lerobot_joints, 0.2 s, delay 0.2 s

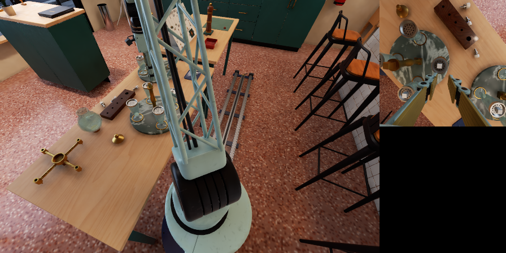R joints 47 32 107 0 41 -90, 527 -526 195, 0 0 -100, 68 -73 0, 34. Torso joints 54. Base. Camera 9 140 727, 24 -58 -78, -93 -38 0
{"j1.pos": 46.7, "j2.pos": 31.9, "j3.pos": 107.3, "j4.pos": 0.2, "j5.pos": 40.8, "j6.pos": -89.8, "grip.pos": 19, "t1.pos": 54.2, "forward.pos": 0.0, "left.pos": 0.0, "turn_left.pos": 0.0}

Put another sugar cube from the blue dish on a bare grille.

{"j1.pos": 54.5, "j2.pos": 35.6, "j3.pos": 100.1, "j4.pos": 0.3, "j5.pos": 44.3, "j6.pos": -85.6, "grip.pos": 19, "t1.pos": 54.1, "forward.pos": 0.0, "left.pos": -0.1, "turn_left.pos": 0.0}
